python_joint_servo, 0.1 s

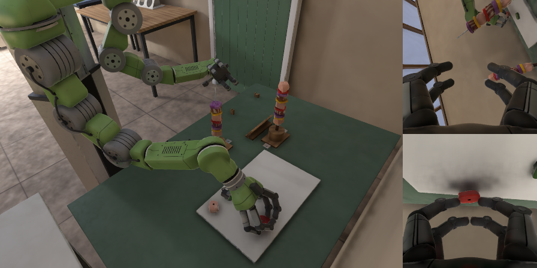R joints 6 3 35 71 14 -76 -59, 692 -295 46, 68 -19 -71, 27 96 0, 28, tips 19 -23 131, 18 21 132, -18 8 126, -18 -9 126. L joints 37 -34 76 45 151 -127 -80, 464 188 214, 41 -87 28, 62 4 -79, 60, tips 18 38 139, 18 -38 138, -18 -38 138, -18 38 139. Torso joints 591. Base. Camera 649 -670 670, -26 72 -65, 96 28 -7
right.servo_j([0.113, 0.060, 0.609, 1.234, 0.249, -1.331, -1.023])
right.gripper.move(0.028)
right.move_thumb(0.019, -0.023, 0.131)
right.move_index(0.018, 0.021, 0.132)
right.move_middle(-0.018, 0.008, 0.126)
right.move_ring(-0.018, -0.009, 0.126)
left.servo_j([0.642, -0.595, 1.321, 0.793, 2.639, -2.219, -1.390])
left.gripper.move(0.060)
left.move_thumb(0.018, 0.038, 0.139)
left.move_index(0.018, -0.038, 0.138)
left.move_middle(-0.018, -0.038, 0.138)
left.move_ring(-0.018, 0.038, 0.139)
torso.move(0.591)
base.move(0.000, 0.000, 0.000)

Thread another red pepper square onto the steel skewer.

right.servo_j([0.096, 0.023, 0.679, 1.288, 0.294, -1.441, -0.996])
right.gripper.move(0.013)
right.move_thumb(0.019, -0.015, 0.127)
right.move_index(0.018, 0.009, 0.126)
right.move_ring(-0.018, -0.010, 0.126)
left.move_middle(-0.018, -0.038, 0.139)
